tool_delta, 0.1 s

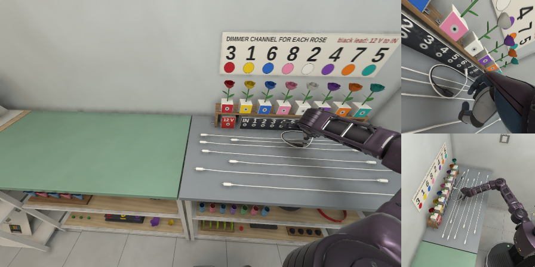R 441 460 455, 24 97 -3, 64 -13 76, 9, tips 14 24 90, 15 55 91, 5 36 63, -8 34 56, -18 33 50. Base. Camera 543, 0 68 73, 100 0 0

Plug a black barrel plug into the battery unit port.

R506516509499484492501t500499500i500500500m500500500r500500500l501500499 B500500500
